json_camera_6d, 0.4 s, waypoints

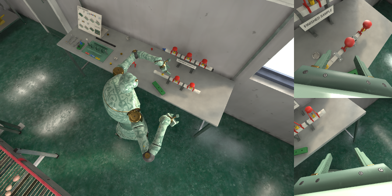R 252 188 1377, 53 3 84, 54 76 -37, 72. L 235 -292 1615, 62 31 72, 4 91 -42, 72. Base. Camera 2437, -2 -42 -91
{"right": {"position": [0.252, 0.188, 1.377], "rotation": [0.650, -0.652, -0.390, 0.540, 0.758, -0.366], "gripper": 0.072}, "left": {"position": [0.235, -0.292, 1.615], "rotation": [0.785, -0.286, -0.550, 0.035, 0.906, -0.421], "gripper": 0.072}, "base": [0.000, 0.000, 0.000]}

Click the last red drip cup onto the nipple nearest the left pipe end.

{"right": {"position": [0.252, 0.188, 1.377], "rotation": [0.650, -0.652, -0.390, 0.540, 0.758, -0.367], "gripper": 0.072}, "left": {"position": [0.093, -0.365, 1.604], "rotation": [0.778, -0.366, -0.511, 0.142, 0.894, -0.425], "gripper": 0.072}, "base": [0.000, 0.000, 0.000]}
